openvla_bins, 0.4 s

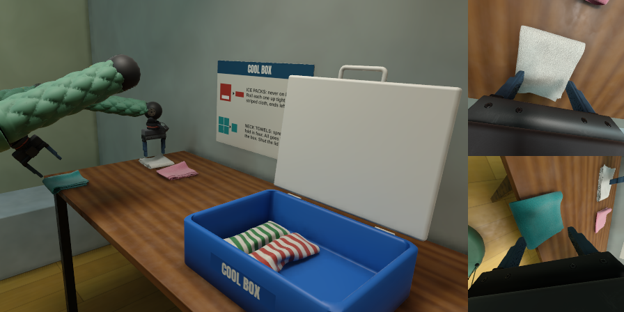R -729 38 1379, 44 65 61, 60 -73 34, 84. L -395 -17 1740, -3 96 27, -77 15 -62, 84. Camera 525, 3 -96 -27

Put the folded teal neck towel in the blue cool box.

120 143 131 142 130 114 195 128 128 128 128 128 128 195
